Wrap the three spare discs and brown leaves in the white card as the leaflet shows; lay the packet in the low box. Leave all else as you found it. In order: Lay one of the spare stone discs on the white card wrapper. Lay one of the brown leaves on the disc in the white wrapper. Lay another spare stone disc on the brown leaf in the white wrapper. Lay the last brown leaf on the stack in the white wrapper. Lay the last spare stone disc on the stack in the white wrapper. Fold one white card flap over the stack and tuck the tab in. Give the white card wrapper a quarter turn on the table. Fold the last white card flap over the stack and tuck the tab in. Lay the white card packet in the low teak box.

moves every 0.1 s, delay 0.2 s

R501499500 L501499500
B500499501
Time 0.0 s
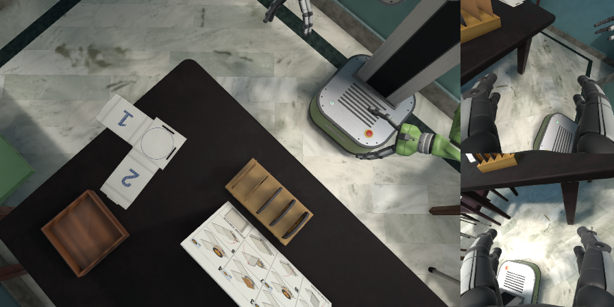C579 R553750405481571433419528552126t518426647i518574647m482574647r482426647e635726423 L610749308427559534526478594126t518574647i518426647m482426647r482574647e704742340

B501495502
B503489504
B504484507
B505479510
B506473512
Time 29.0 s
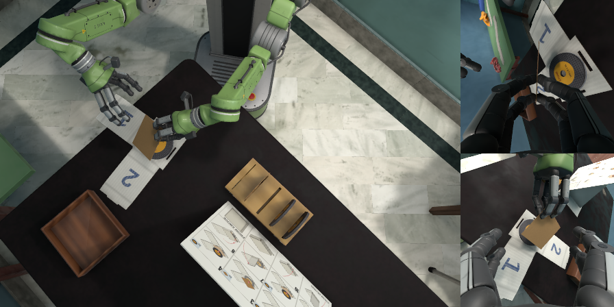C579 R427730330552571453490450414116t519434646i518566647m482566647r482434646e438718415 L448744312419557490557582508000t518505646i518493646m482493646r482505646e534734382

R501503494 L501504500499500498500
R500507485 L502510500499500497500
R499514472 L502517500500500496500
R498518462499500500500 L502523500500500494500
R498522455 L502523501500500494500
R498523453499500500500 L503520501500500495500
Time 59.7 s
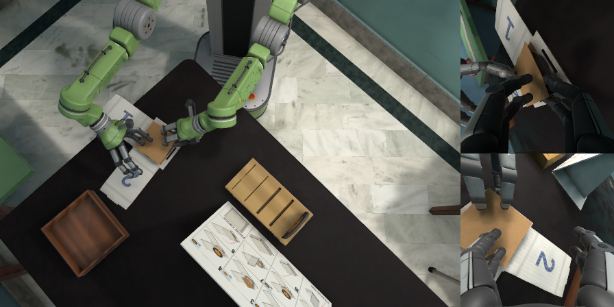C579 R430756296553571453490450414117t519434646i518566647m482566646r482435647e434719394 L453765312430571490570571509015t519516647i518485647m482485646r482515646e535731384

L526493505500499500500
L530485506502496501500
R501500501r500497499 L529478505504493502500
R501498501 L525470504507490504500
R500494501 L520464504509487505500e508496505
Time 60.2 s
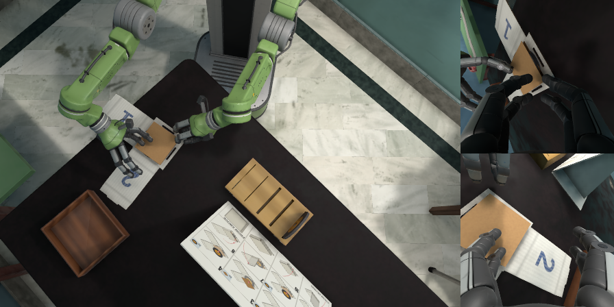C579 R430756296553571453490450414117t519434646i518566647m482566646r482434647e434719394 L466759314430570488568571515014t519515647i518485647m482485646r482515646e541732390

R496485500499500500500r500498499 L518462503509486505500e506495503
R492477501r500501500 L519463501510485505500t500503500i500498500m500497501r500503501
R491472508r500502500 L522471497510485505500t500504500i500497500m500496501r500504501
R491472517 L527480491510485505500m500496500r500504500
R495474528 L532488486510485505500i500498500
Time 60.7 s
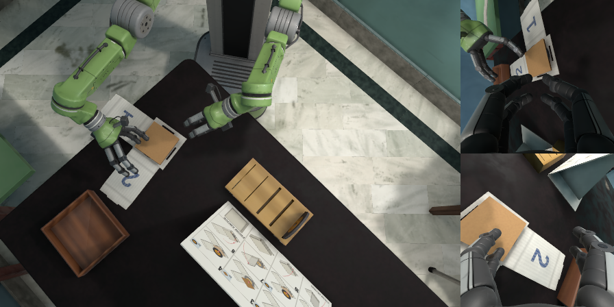C579 R427748297553570452490450414117t519434646i518566647m482566646r482433646e432716394 L476741313428566481554572544018t519517647i518483647m482483647r482517647e546729392

R500478538 L536495482510485505500
R502480543 L538498480509485505500
R503481544 L538499480509485505500
R503482543 L537498480509485505500
R502484539e507500523 L537498479509485505500
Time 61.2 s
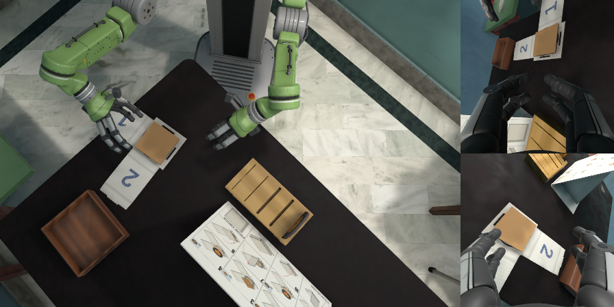C579 R426736317552570452489449415117t519433646i518566647m482566646r482434646e436716407 L495738303428564473532565569021t519519647i518481647m482481646r482519647e551727390

R502488530 L537498479509485505500
R502492520 L537499479510484505500
R501496510 L537498479509484504500
L537498479509485504500
L537498480509485505500
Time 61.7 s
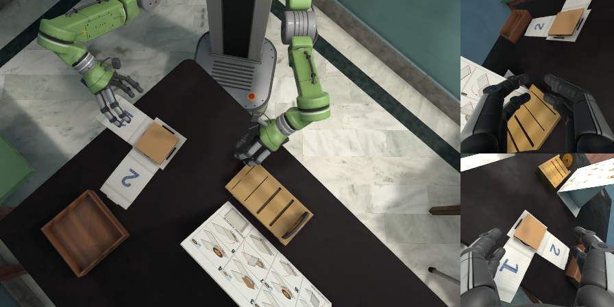C579 R427730330552570452490449414117t519433646i518566647m482566646r482434646e439716416 L515737290431563465504552585021t519519647i518481647m482481646r482519647e556723385

L537498480509485505500
L537498480509484505500
R501499502 L537497480509484504500
L536497480509485504500
L536498480509485505500
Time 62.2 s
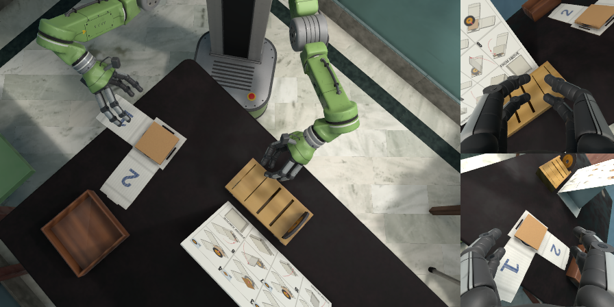C579 R427731330553570452490450414117t519433646i518566647m482566646r482434646e439715416 L535736278437565457475535590021t519519647i518481647m482481646r482519647e563718378

L537498479510484505500
L537497479510484504500
L537497480509485504500
L536498480509485504500
L533499480508485504500
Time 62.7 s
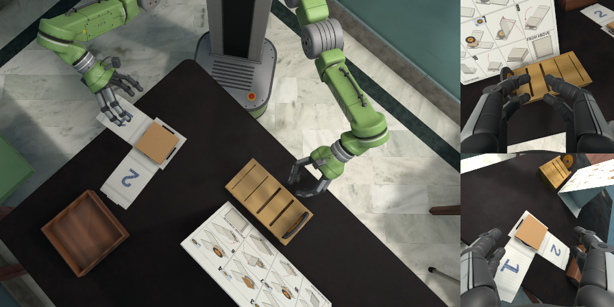C579 R427731330553570452490450414117t519433646i518566647m482566646r482434646e439715416 L555735266443568453448515584021t519519647i518481647m482481646r482519647e570710368

L529501480508486504500
L518506482506489503500
L506510483503493501500
L497512488501497500500
L494509493500499500500
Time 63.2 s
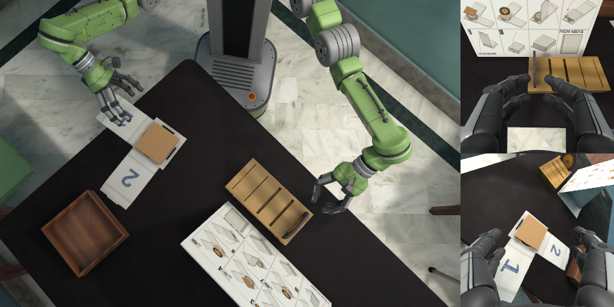C579 R428731330553570452490450414117t519433646i518566647m482566646r482434646e439715416 L567738254449571451431500572021t519519647i518481647m482481646r482519647e575703358

L495505498
L497501500
hold
hold
L500499501
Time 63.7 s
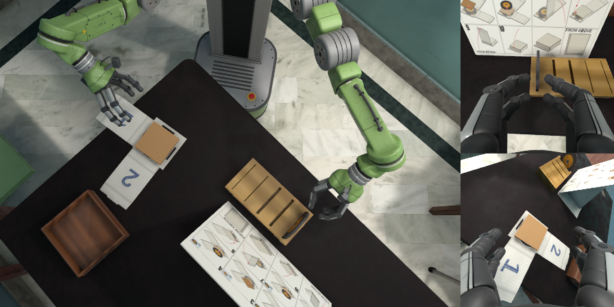C579 R428731330553570452490450414117t519433646i518566647m482566646r482434646e439715416 L565741252449571451430500572021t519519647i518481647m482481646r482519647e575703357

hold
R499500501
hold
R499499501
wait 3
L497503499
L493507495
L489513491
L486518488
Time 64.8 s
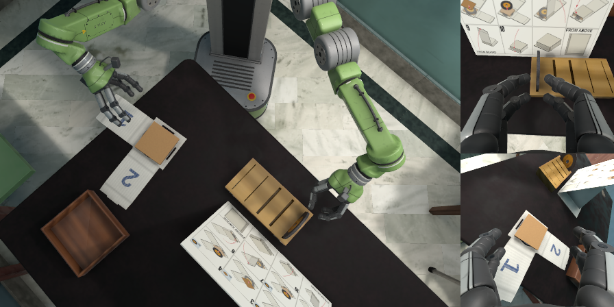C579 R427730330553570452490450414117t519433646i518566647m482566646r482434646e439715416 L564742251449571451430500572021t519519647i518481647m482481646r482519647e574703356

L486518488
L489514490
L493509494
L495504498
L498501500
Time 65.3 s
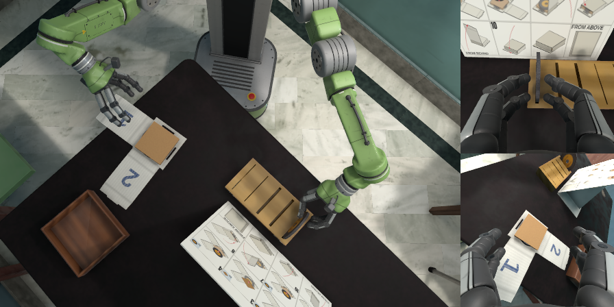C579 R427731330553570452490450414117t519433646i518566647m482566646r482434646e439715416 L558751245449571451430500572021t519519647i518481647m482481646r482519647e572703351

hold
hold
Lt500496500i500504500m500502500r500497500
Lt500494500i500506500m500504500r500495500
Lt500494499m500504500
